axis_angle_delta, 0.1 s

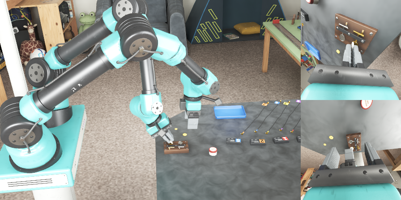R 603 -1 126, -8 0 -100, -1 -100 0, 70. L 515 23 38, 53 0 -85, -85 0 -53, 5. Camera 425 -1256 891, 2 89 -46, 100 -5 -7

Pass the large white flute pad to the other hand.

right position: 0.0 0.0 0.0; rotation: 0.17 -0.51 -0.84 0.1
left position: -0.1 0.0 0.0; rotation: 1.00 0.00 0.07 0.1; gripper: 0.8
